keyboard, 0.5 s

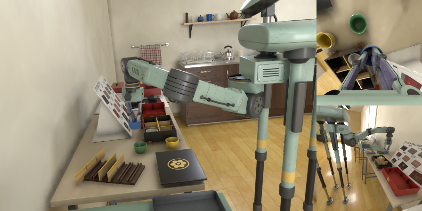R -128 374 1070, -1 100 0, -98 -1 21, 17. Base. Camera 1290, -2 28 96, 100 7 0

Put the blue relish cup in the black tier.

> d77 w83 e10
